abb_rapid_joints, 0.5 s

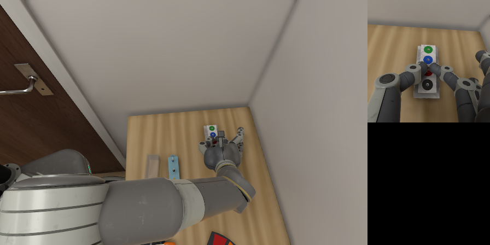R joints 48 34 29 112 36 57 -56, 607 0 51, 32 72 -61, 93 -38 4, 2, tips 0 -14 175, 30 94 176, 0 11 178, -30 95 176. Torso joints 593. Camera 354 -250 763, 22 45 -87, 90 -44 0
MoveAbsJ [47.8,34.3,29.4,112.3,36.0,57.4,-56.2], vmax, fine, tool0;
g_MoveTo 1.6;
Set_thumb [0.0,-13.8,175.4];
Set_index [30.3,94.0,176.0];
Set_middle [0.0,11.1,178.0];
Set_ring [-30.3,94.9,176.0];
Set_torso [593.4];

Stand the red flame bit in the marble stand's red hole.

MoveAbsJ [47.8,34.3,29.4,112.3,36.1,57.3,-56.1], vmax, fine, tool0;
g_MoveTo 18.7;
Set_thumb [0.0,-22.5,175.6];
Set_index [30.3,111.0,167.0];
Set_middle [0.0,19.9,178.0];
Set_ring [-30.3,114.9,165.0];
